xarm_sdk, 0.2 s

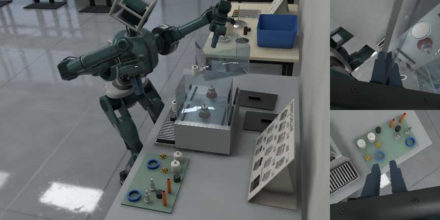R 482 -345 375, 49 -14 -86, 17 -95 25, 18. L 405 242 367, -15 -21 -97, 86 -51 -2, 3. Base. Camera 1569 -1163 1158, -63 55 -55, 69 72 -7
right.set_servo_cartesian([482.3, -345.4, 375.4, 163.9, -26.1, 17.5])
right.set_gripper_position(138)
left.set_servo_cartesian([404.7, 241.5, 367.0, -178.9, 14.9, 59.4])
left.set_gripper_position(22)
base.move(0.0, 0.0, 0.0)

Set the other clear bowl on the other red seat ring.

right.set_servo_cartesian([482.0, -345.6, 375.4, 163.9, -26.1, 17.5])
left.set_servo_cartesian([418.2, 215.3, 367.0, -180.1, 14.8, 48.6])
left.set_gripper_position(0)
base.move(-0.1, 0.0, 0.0)
